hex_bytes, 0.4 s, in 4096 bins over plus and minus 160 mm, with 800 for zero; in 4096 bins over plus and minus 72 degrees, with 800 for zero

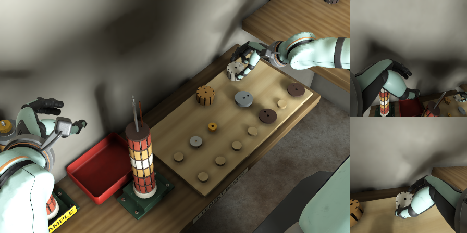R 150 909 877, -64 76 -12, -19 0 98, 35, tips 13 7 105, 12 72 105, 5 37 62. L -175 568 448, 51 58 64, 78 1 -63, 40, tips 13 -13 104, 18 -65 105, 4 -66 105. Base. Camera 949, -1 79 62, 100 2 0

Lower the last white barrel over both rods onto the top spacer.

7DA7FD8318008008009E07EE8378008017BA800800800800800800800800800800806800800800800800800800800800800800800
